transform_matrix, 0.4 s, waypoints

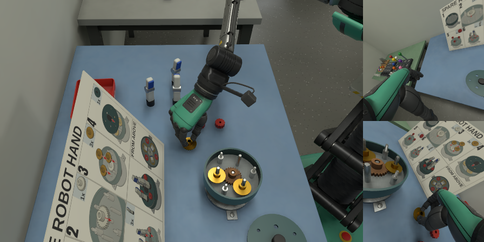R 517 -319 26, 1 1 -100, 100 -4 1, 4, tips 15 33 125, 16 59 126, 6 45 63, -10 43 56, -22 42 51. L 542 178 242, 0 0 -100, -100 0 0, 96, tips 15 12 123, 21 -106 124, 4 -106 125, -12 -107 122, -28 -104 102. Base. Camera 849 8 686, -42 -46 -78, -75 66 2
right matrix: 0.036 0.999 0.012 0.517 0.999 -0.036 0.008 -0.319 0.008 0.012 -1.000 0.026; gripper: 0.004; thumb: 0.015 0.033 0.125; index: 0.016 0.059 0.126; middle: 0.006 0.045 0.063; ring: -0.010 0.043 0.056; little: -0.022 0.042 0.051
left matrix: 0.001 -1.000 0.000 0.542 -1.000 -0.001 0.000 0.178 0.000 0.000 -1.000 0.242; gripper: 0.096; thumb: 0.015 0.012 0.123; index: 0.021 -0.106 0.124; middle: 0.004 -0.106 0.125; ring: -0.012 -0.107 0.122; little: -0.028 -0.104 0.102
base: 0.000 0.000 0.000

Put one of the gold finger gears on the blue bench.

right matrix: 0.037 0.999 0.011 0.516 0.999 -0.037 0.008 -0.319 0.008 0.011 -1.000 0.026; gripper: 0.014; thumb: 0.015 0.026 0.125; index: 0.015 0.067 0.125; middle: 0.006 0.045 0.065; ring: -0.010 0.042 0.057; little: -0.022 0.041 0.052
left matrix: 0.001 -1.000 0.000 0.543 -1.000 -0.001 0.000 0.178 0.000 0.000 -1.000 0.242
